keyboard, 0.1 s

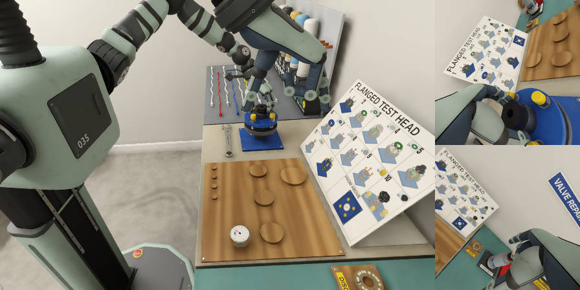R 79 145 277, -1 100 0, 99 1 -12, 61, tips 13 -11 103, 13 89 104, 5 37 62, -9 34 56. L 139 431 817, 0 100 -1, -79 1 61, 56, tips 12 -5 104, 20 -74 106, 5 -74 105, -8 -33 55. Base. Camera 573, -4 59 81, 100 6 0

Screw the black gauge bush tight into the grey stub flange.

R> x1 L> s1 q11
